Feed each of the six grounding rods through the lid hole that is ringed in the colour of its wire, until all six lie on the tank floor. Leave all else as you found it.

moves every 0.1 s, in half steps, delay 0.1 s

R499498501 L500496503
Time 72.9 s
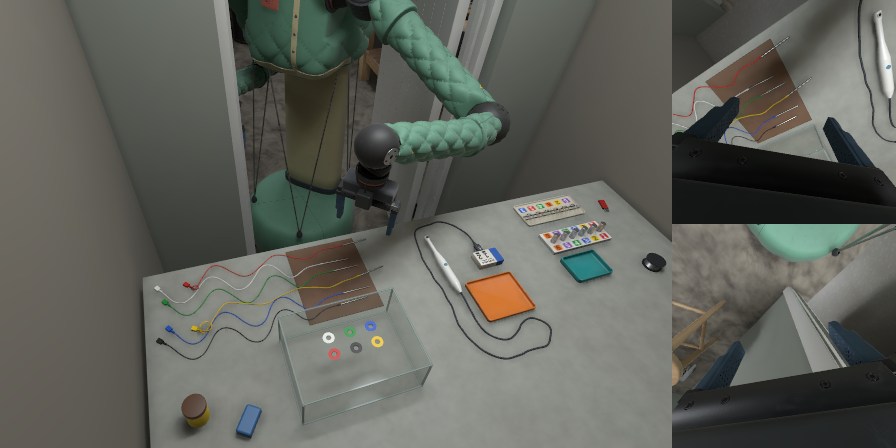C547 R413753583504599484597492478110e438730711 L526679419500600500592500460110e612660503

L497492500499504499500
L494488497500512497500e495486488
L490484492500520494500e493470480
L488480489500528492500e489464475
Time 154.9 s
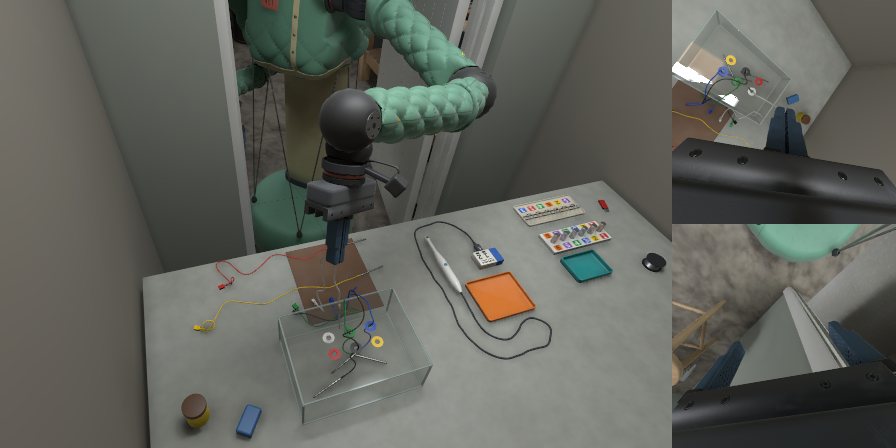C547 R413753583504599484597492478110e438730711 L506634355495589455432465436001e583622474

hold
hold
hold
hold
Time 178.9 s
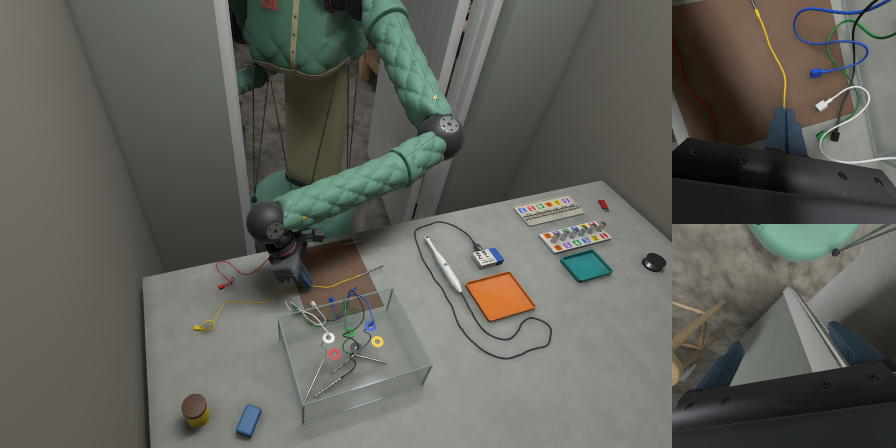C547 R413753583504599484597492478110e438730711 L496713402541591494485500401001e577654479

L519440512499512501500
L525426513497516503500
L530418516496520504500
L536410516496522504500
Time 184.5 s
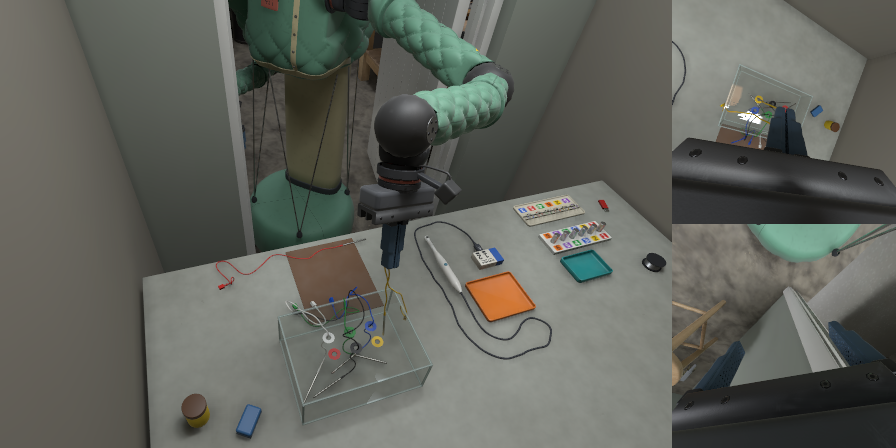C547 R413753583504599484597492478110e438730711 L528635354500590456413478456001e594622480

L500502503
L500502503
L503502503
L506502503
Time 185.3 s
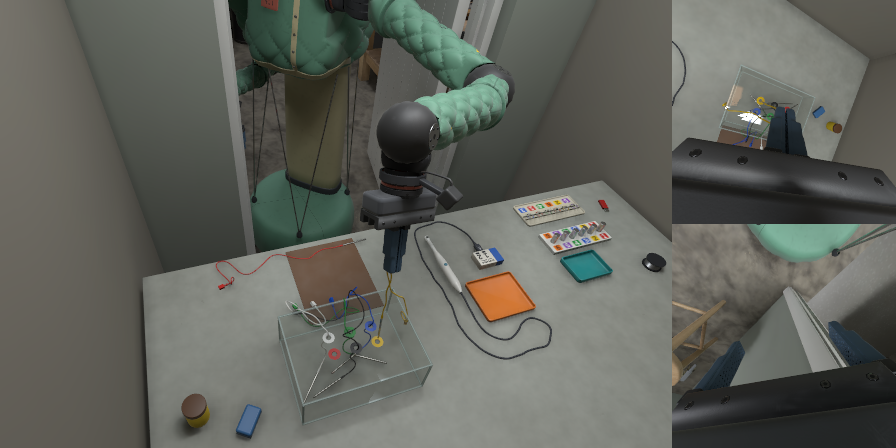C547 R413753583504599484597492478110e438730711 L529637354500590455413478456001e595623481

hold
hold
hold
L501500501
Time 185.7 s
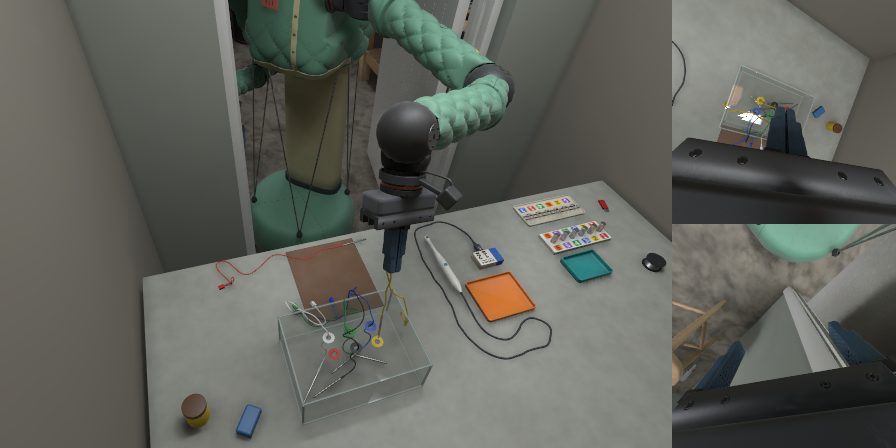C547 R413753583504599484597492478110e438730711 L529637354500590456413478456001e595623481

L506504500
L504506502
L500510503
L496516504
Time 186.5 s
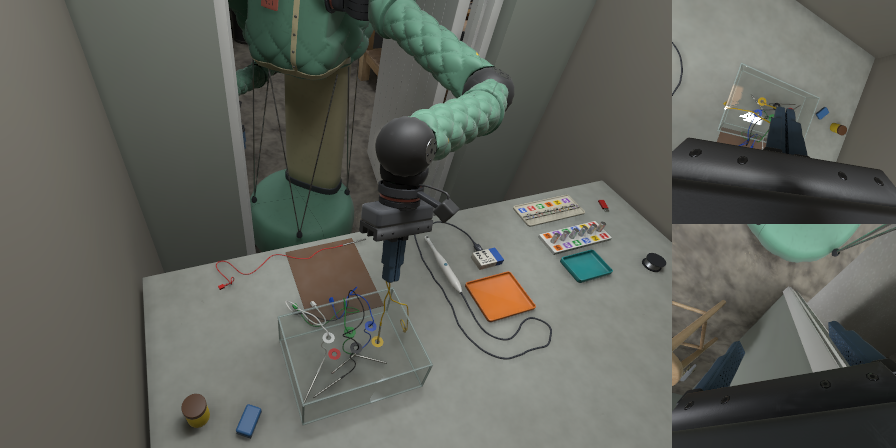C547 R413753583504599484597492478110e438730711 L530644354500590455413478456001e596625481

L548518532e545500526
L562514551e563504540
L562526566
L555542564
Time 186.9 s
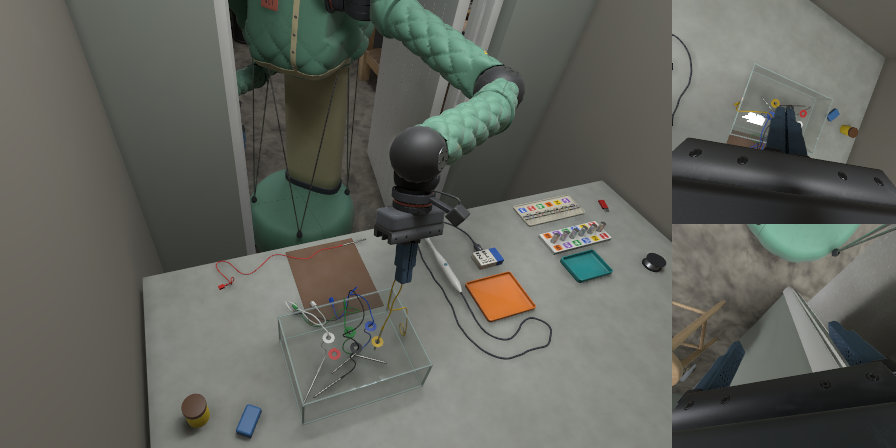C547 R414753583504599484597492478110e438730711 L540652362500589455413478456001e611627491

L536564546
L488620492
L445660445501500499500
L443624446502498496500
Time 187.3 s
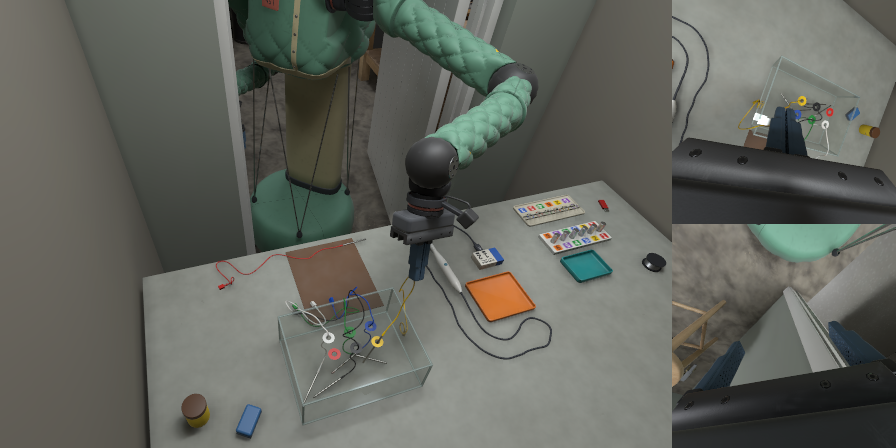C547 R414753584504599484597492478110e438730711 L542672366499589455413478456001e610635492

L476548473500496492500
L491506490502496490500
L486502494502496490500
L483510491502496490500
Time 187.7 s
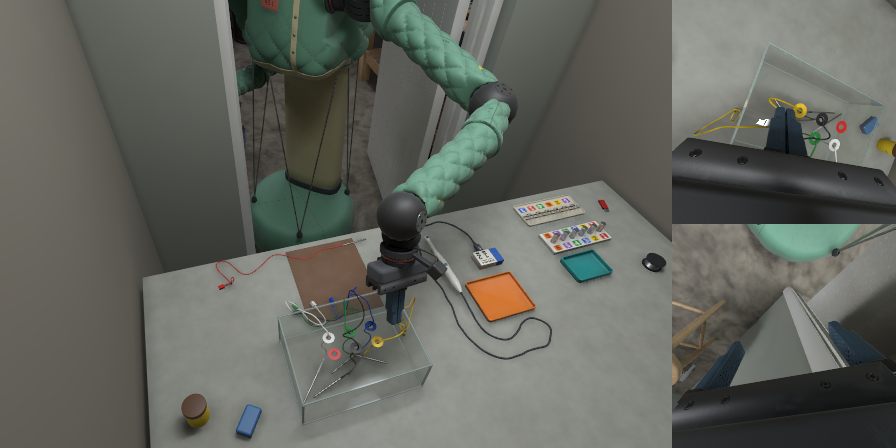C547 R414753583504599484597492478110e438730711 L538684359505590457413483454001e604638489

L484516488502494490500
L485518486502494490500
L486516488502496490500
L489512491502496490500e461500478
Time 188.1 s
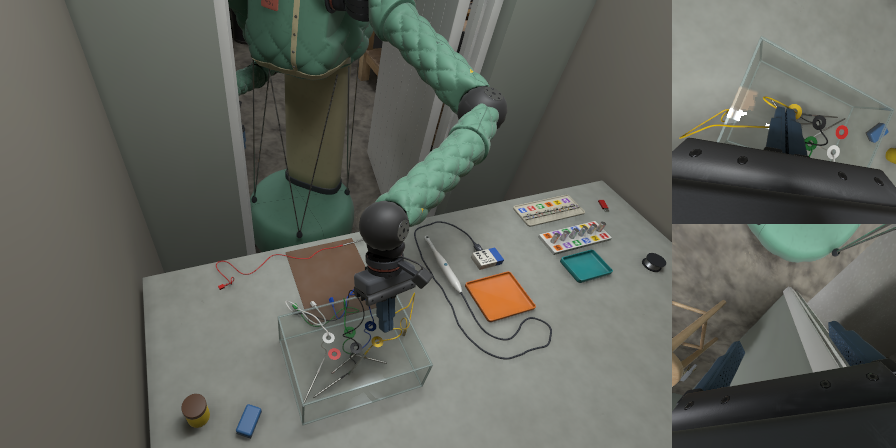C547 R413753583504599484597492478110e438730711 L534689356514590459414491450001e595639483

L489510494503496489500
L489504491502496490500
L488502492502496490500
L493498495
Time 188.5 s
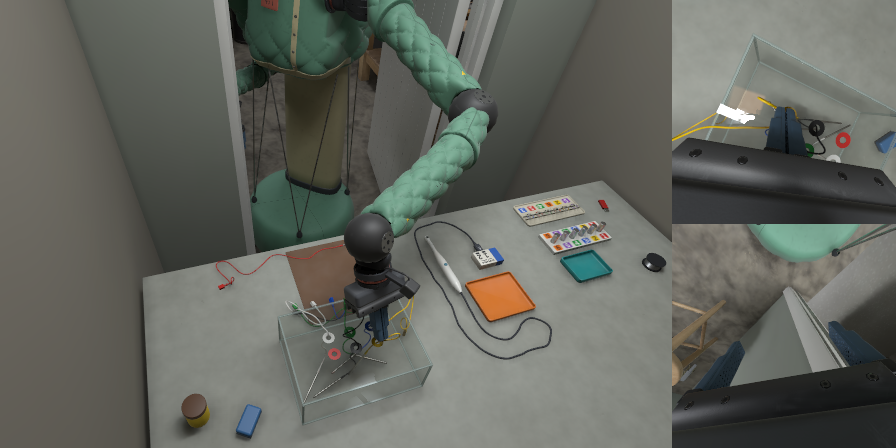C547 R413753583504599484597492478110e438730711 L532691353521590462415498448001e589639480

hold
hold
hold
hold
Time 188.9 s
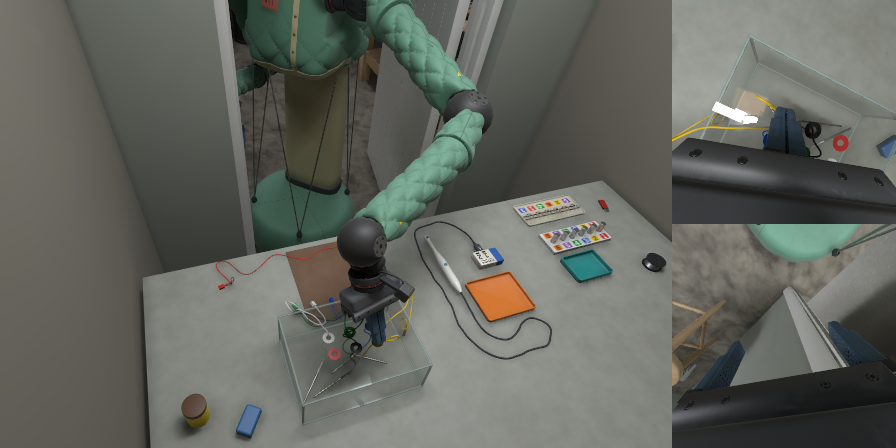C547 R413753583504599484597492478110e438730711 L532691353523590463415500447001e588639479

L481496490
L464494475
L456494469
L458494471
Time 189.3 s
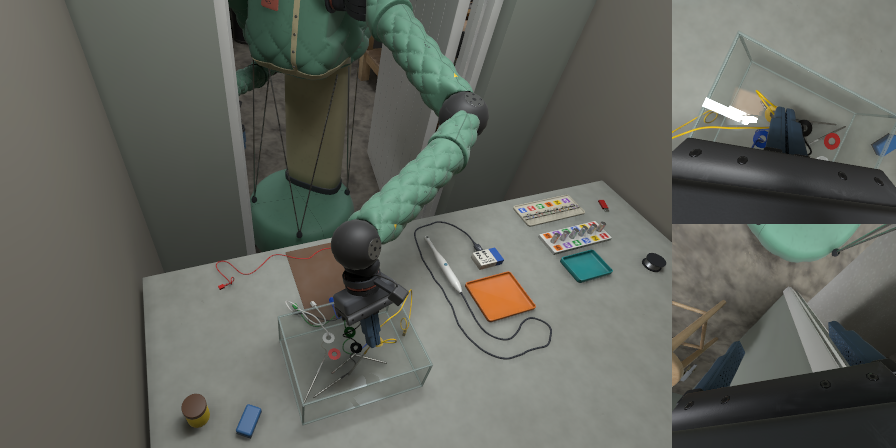C547 R413753583504599484597492478110e438730711 L528691350523590463415500447001e583639477

R500498503 L459494472
L463494474
L477494486
hold
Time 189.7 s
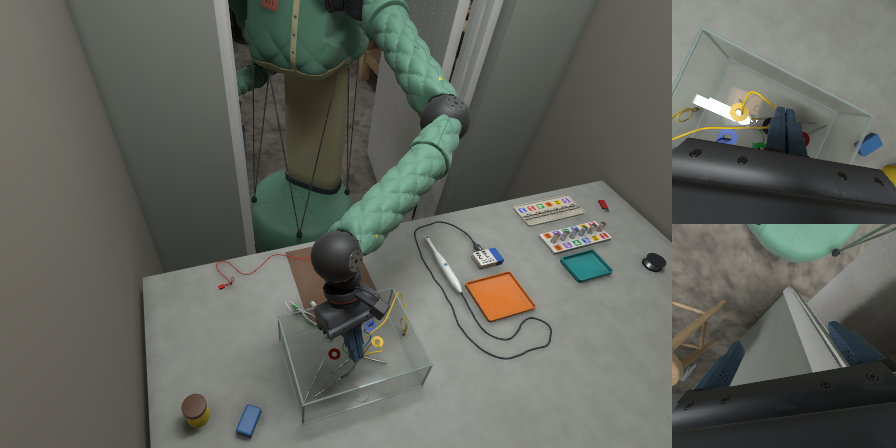C547 R413753583504599484597492478110e438730711 L520691343523590463415500447001e571639472

hold
hold
hold
hold
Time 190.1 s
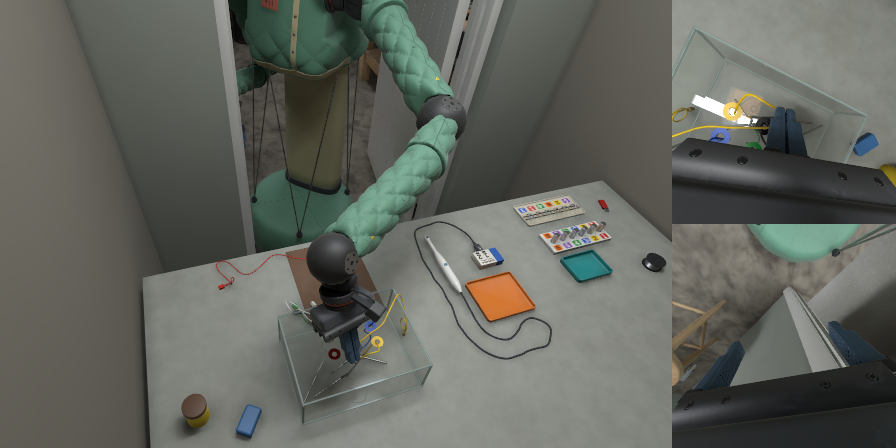C547 R414753583504599484597492478110e438730711 L518691342523590462415500447001e570639472

hold
hold
hold
hold
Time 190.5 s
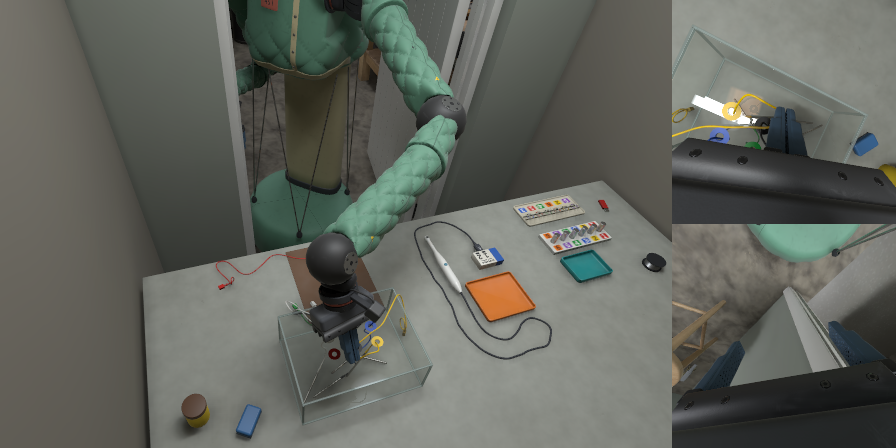C547 R413753583504599484597492478110e438730711 L518691342523590462415500447001e570639472

hold
hold
hold
hold
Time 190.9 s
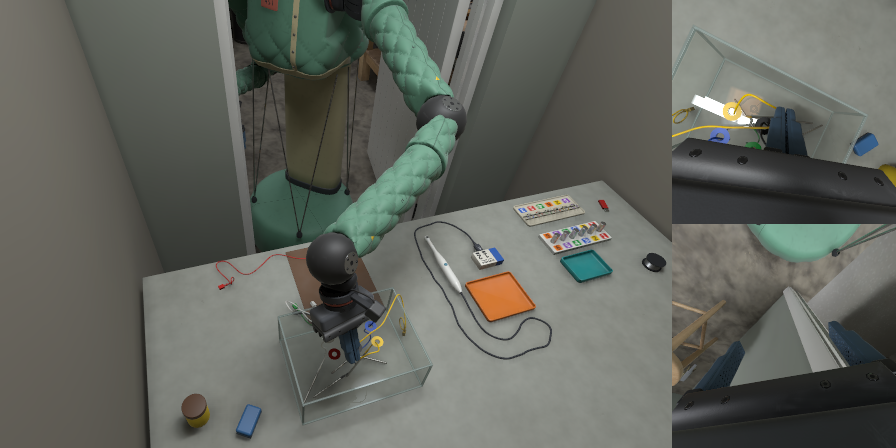C547 R413753583504599484597492478110e438730711 L518691342523590462415500447001e570639472

hold
hold
hold
hold
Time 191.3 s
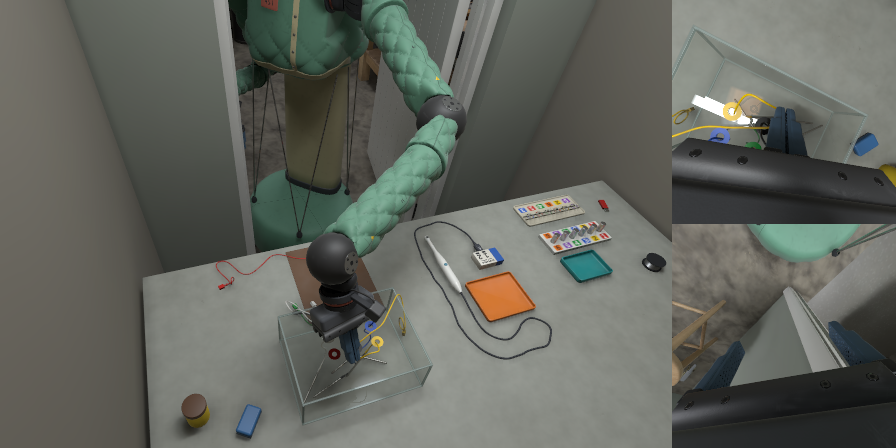C547 R413753583504599484597492478110e438730711 L518691342523590462415500447001e570639472

hold
hold
hold
hold
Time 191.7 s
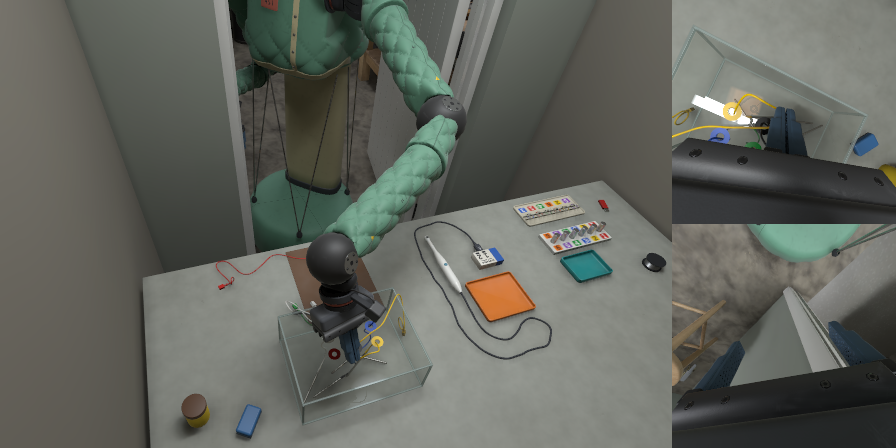C547 R413753583504599484597492478110e438730711 L518691342523590462415500447001e570639472

hold
hold
L483496491
L470496479
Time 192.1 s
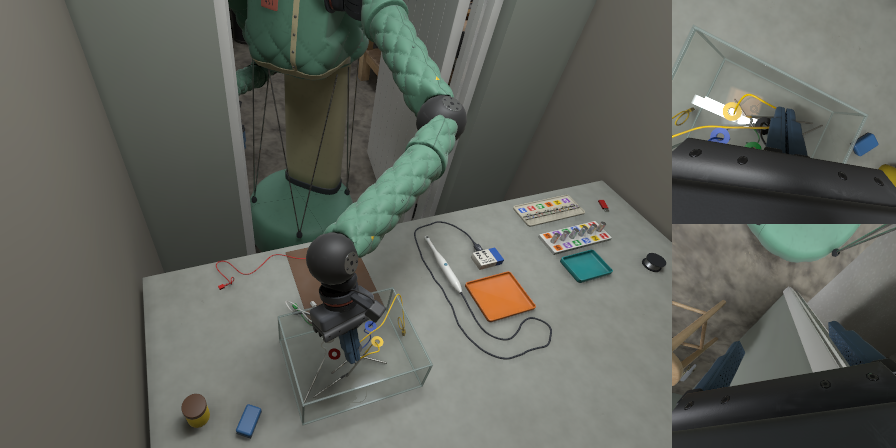C547 R413753583504599484597492478110e438730711 L518691342523590462415500447001e570639472

L472494484
hold
hold
L501496504
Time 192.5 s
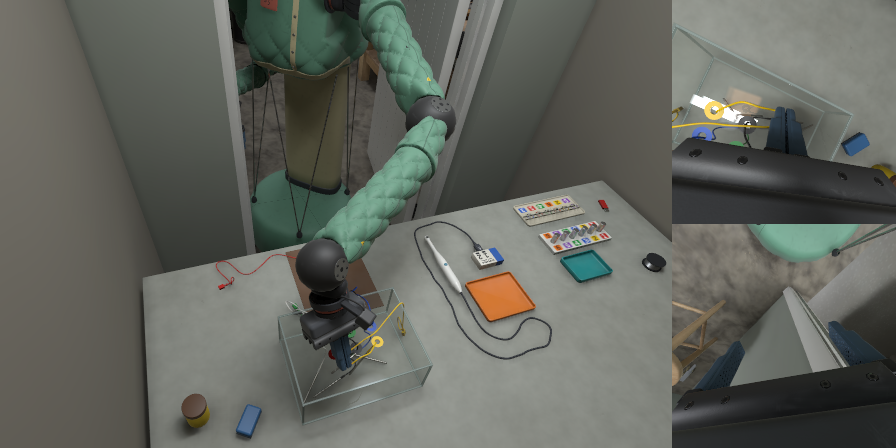C547 R413753583504599484597492478110e438730711 L514691339523590463415500447001e564639470

hold
hold
L497496503
hold
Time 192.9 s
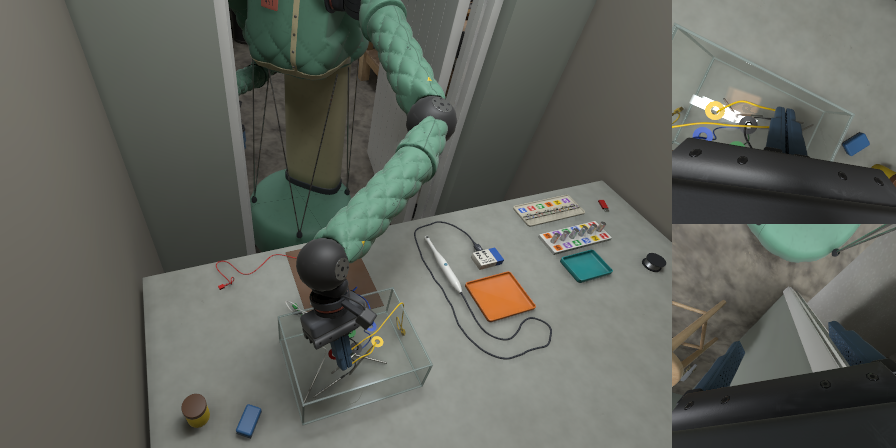C547 R413753583504599484597492478110e438730711 L514691339523590462415500447001e564639470

hold
L508494509
L513496515
L518496516
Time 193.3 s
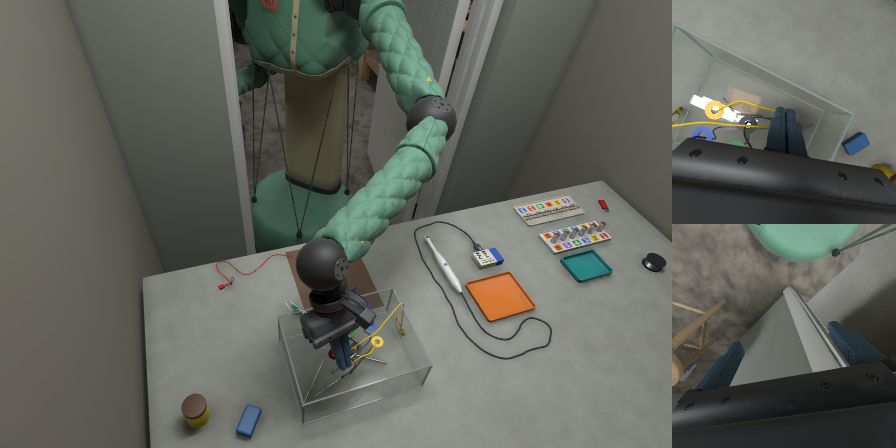C547 R413753583504599484597492478110e438730711 L515691340523590462415500447001e566639471

L518496516
L518494516
L515494516
L516494515
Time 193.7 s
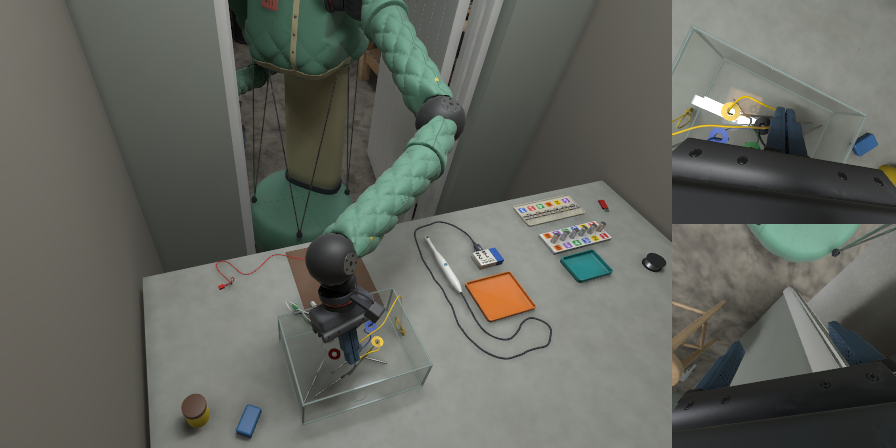C547 R413753583504599484597492478110e438730711 L519691343523590462415500447001e570639472

L516496515
hold
L503496506
hold
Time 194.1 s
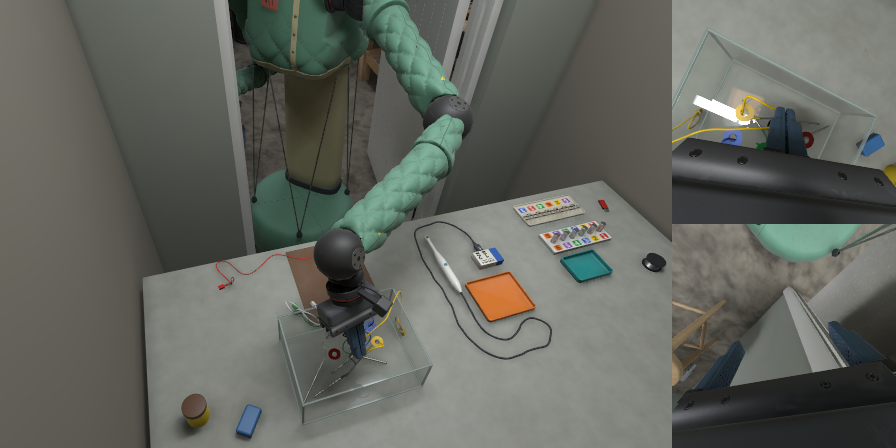C547 R413753583504599484597492478110e438730711 L522691345523590462415500447001e575640474

hold
hold
hold
hold
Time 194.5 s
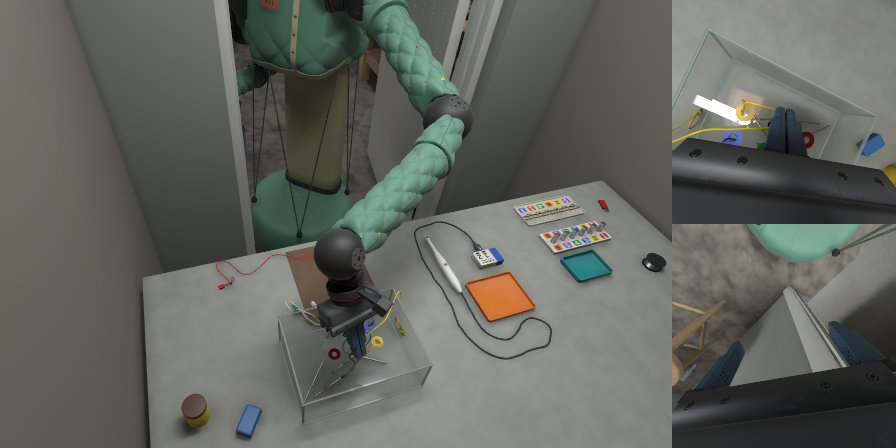C547 R413753583504599484597492478110e438730711 L522691345523590462415500447001e575640474

hold
hold
hold
hold
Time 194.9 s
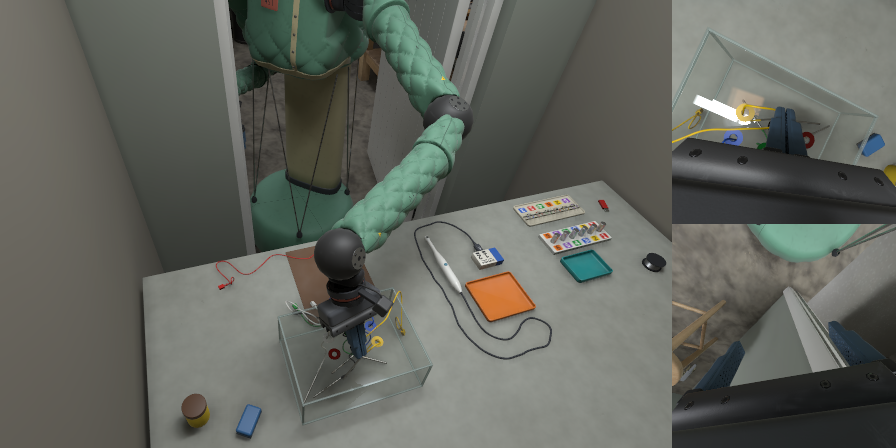C547 R413753583504599484597492478110e438730711 L522691345523590462415500447001e575640474

hold
hold
hold
hold
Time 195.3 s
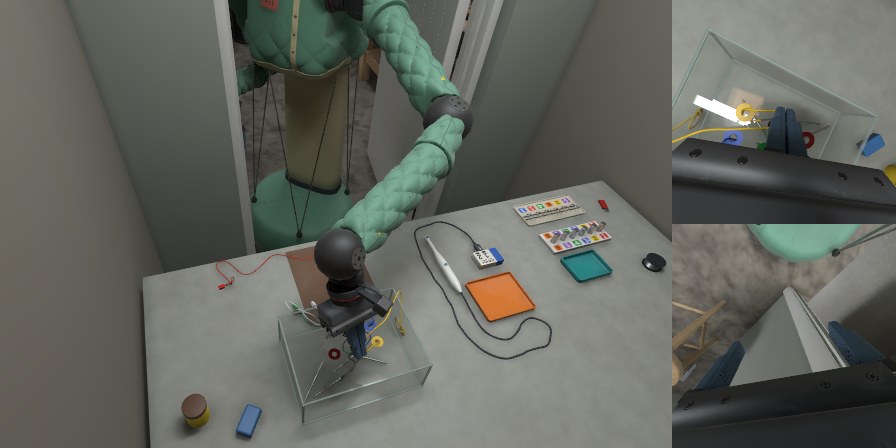C547 R413753583504599484597492478110e438730711 L522691345523590462415500447001e575640474

hold
hold
hold
hold
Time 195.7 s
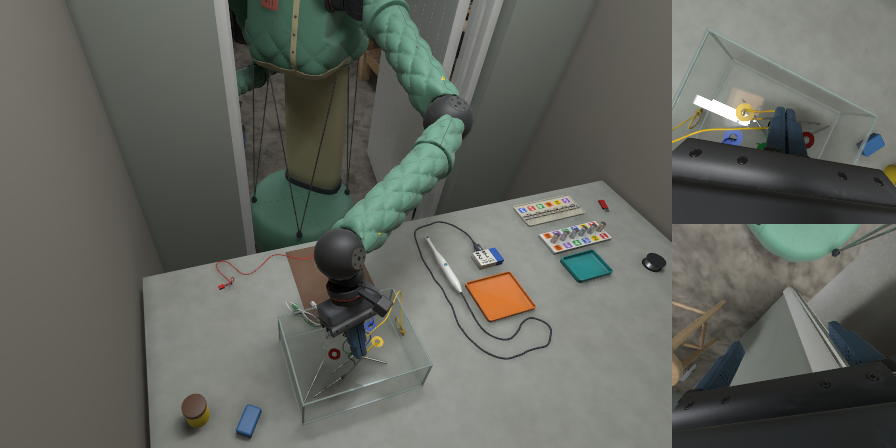C547 R413753583504599484597492478110e438730711 L522691345523590462415500447001e575640474

hold
hold
hold
L507490505
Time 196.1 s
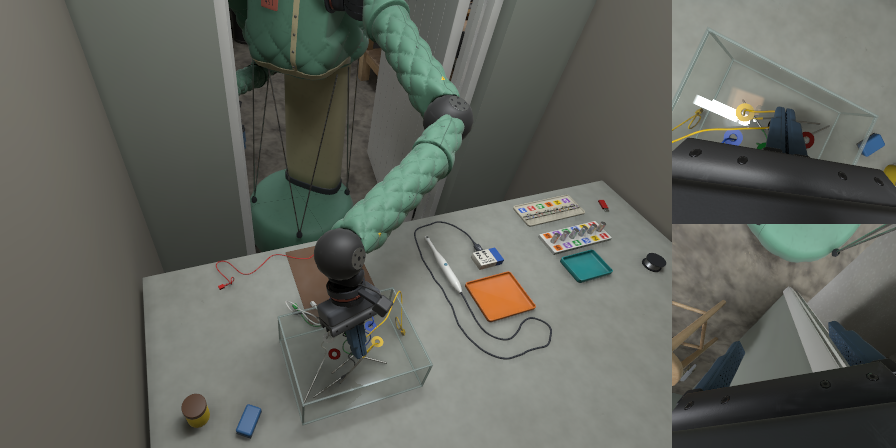C547 R413753583504599484597492478110e438730711 L522691345523590462415500447001e575640474

L512486508
L518484511
L518486514
L519490515
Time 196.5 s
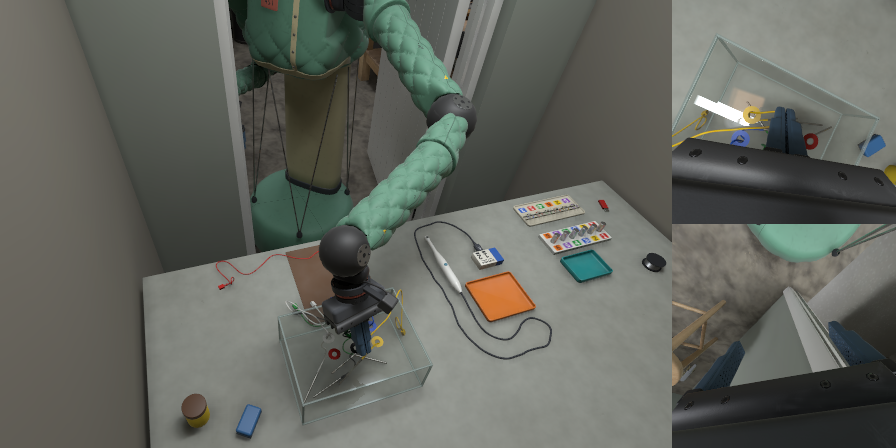C547 R413753583504599484597492478110e438730711 L524690346523590462415500447001e577639475

L519492515e514492504
L516496515e511496503
L513498515
L512504516
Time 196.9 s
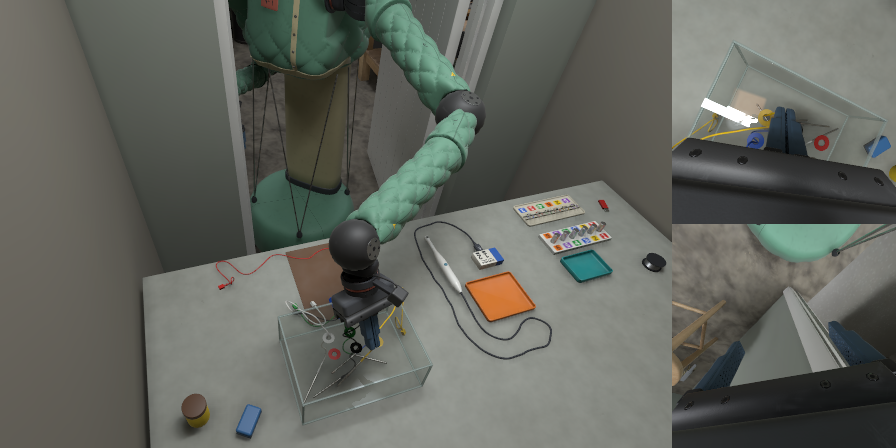C547 R413753583504599484597492478110e438730711 L528689349523590462415500447001e584638477

L509504516
L505506514
L502506511
hold
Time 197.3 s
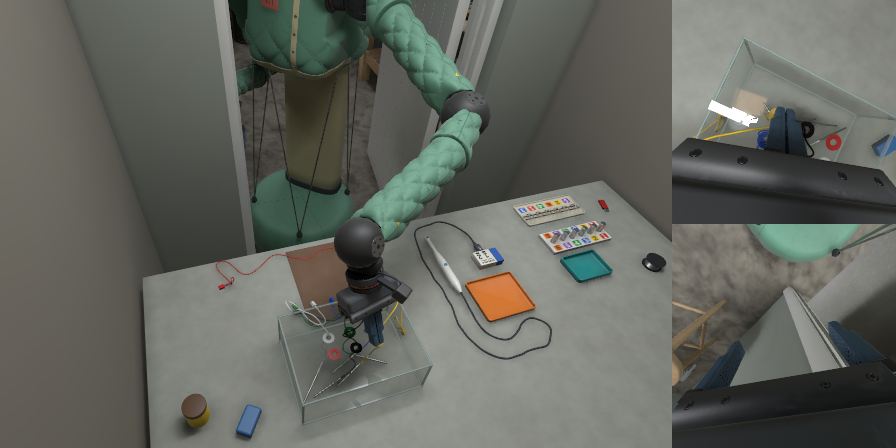C547 R413753583504599484597492478110e438730711 L530691351523590462415500447001e586639478

hold
hold
hold
hold
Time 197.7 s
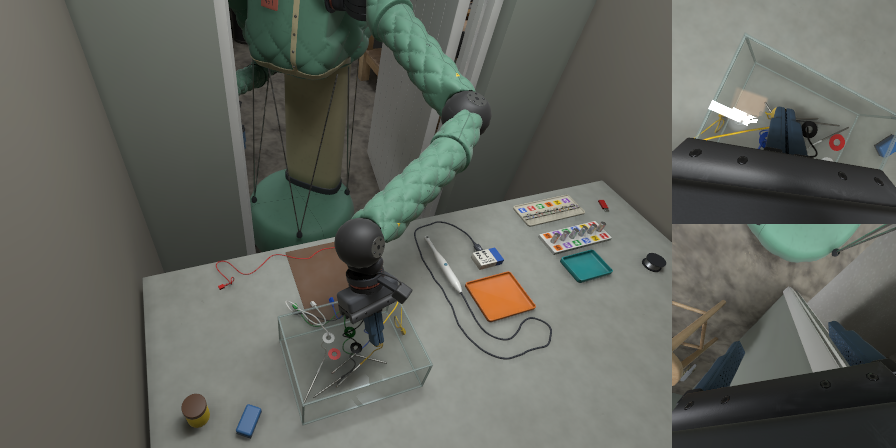C547 R413753583504599484597492478110e438730711 L530691352523590462415500447001e586639479

hold
hold
hold
hold
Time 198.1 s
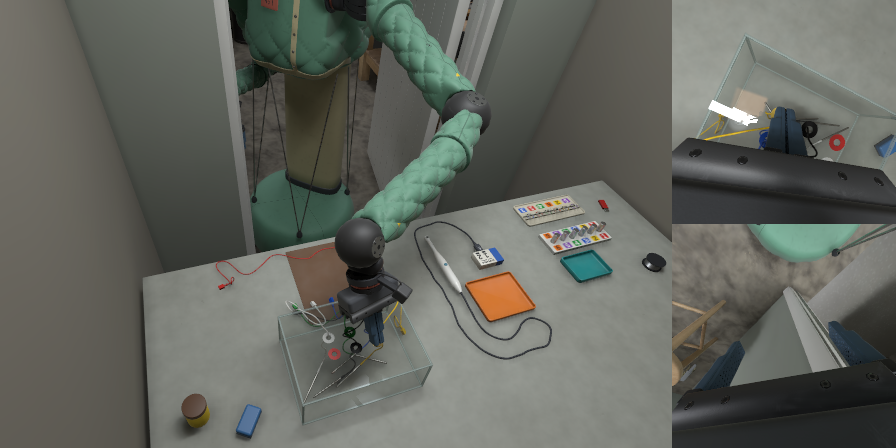C547 R413753583504599484597492478110e438730711 L530691352523590462415500447001e587639479

hold
hold
hold
hold
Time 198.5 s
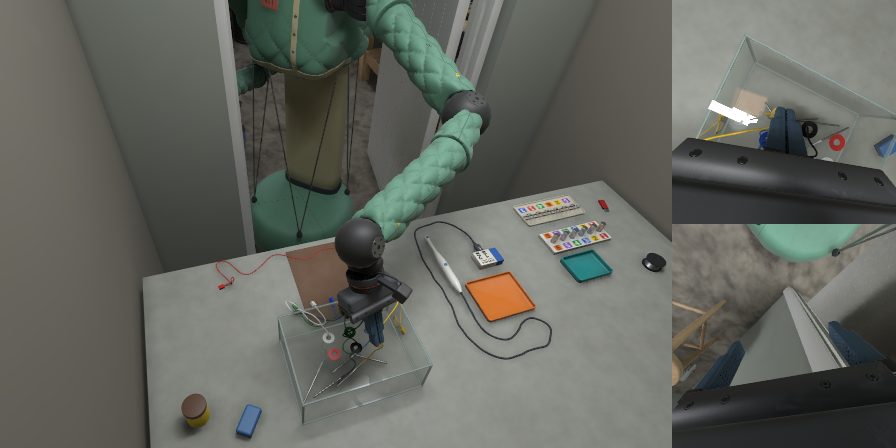C547 R413753583504599484597492478110e438730711 L530691352523590462415500447001e586639479

hold
hold
hold
hold
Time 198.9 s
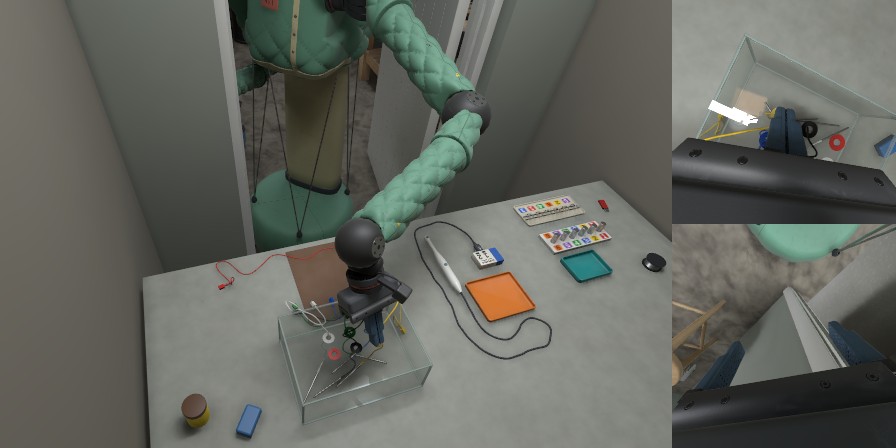C547 R413753583504599484597492478110e438730711 L530691352523590462415500447001e586639479

hold
hold
hold
hold
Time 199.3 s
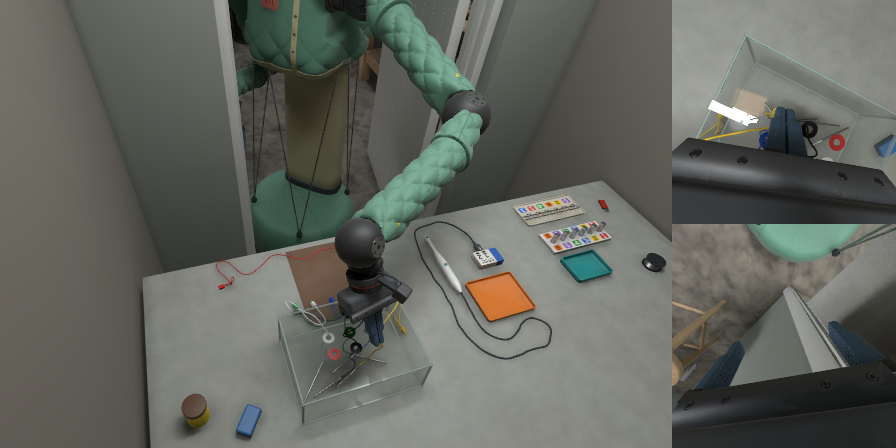C547 R413753583504599484597492478110e438730711 L530691352523590462415500447001e586639479

hold
hold
hold
L500496503500500500508
